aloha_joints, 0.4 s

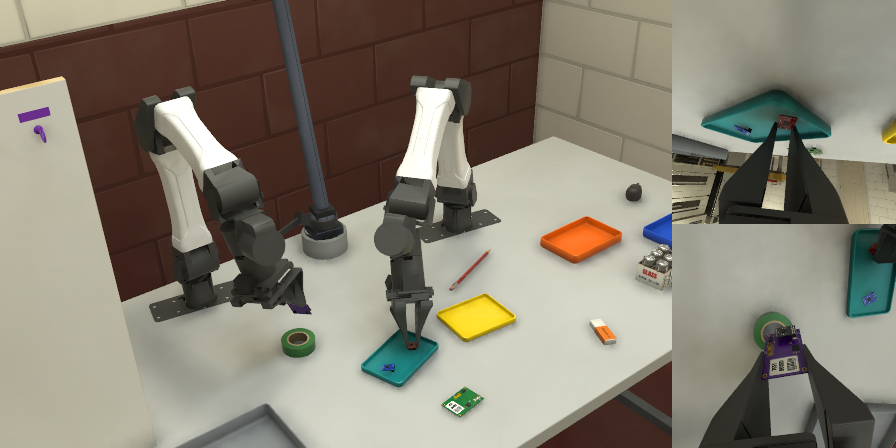R joints 11 -9 119 60 78 65, 291 -178 104, 12 24 -96, 78 57 24, 39. L joints 45 22 108 14 105 19, 399 0 18, 58 -22 -78, 36 93 0, 15. Camera 1344 -500 875, -81 32 -49, 40 91 -6
[0.791, 0.376, 1.893, 0.246, 1.834, 0.338, 0.21, 0.197, -0.155, 2.084, 1.043, 1.361, 1.138, 0.52]

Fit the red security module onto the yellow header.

[0.792, 0.367, 1.878, 0.284, 1.834, 0.310, 0.07, 0.197, -0.155, 2.084, 1.043, 1.361, 1.138, 0.39]
